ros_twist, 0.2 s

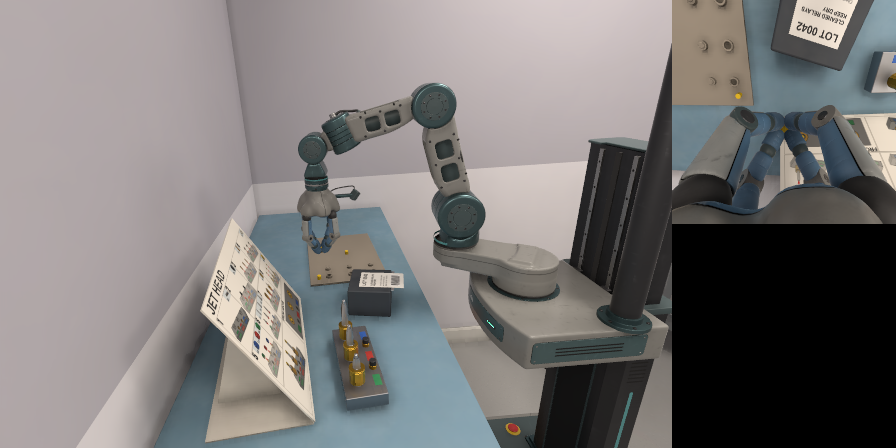R 540 -145 166, 1 -1 -100, 66 75 0, 6, tips 0 -12 158, 13 0 157, 0 13 158, -12 0 157. Base. Camera 521 764 568, -2 -94 -35, -100 5 -6

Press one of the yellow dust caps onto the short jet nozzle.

twist: {linear: {x: -0.030, y: 0.243, z: 0.000}, angular: {x: 0.00, y: 0.01, z: 0.04}}
gripper: {position: 0.000}
thumb: {thumb_x: 0.000, thumb_y: 0.000, thumb_z: 0.000}
index: {index_x: 0.000, index_y: 0.000, index_z: 0.000}
middle: {middle_x: 0.000, middle_y: 0.000, middle_z: 0.000}
ring: {ring_x: 0.000, ring_y: 0.000, ring_z: 0.000}
cmd_vel: {linear: {x: 0.000, y: 0.000}, angular: {z: 0.00}}
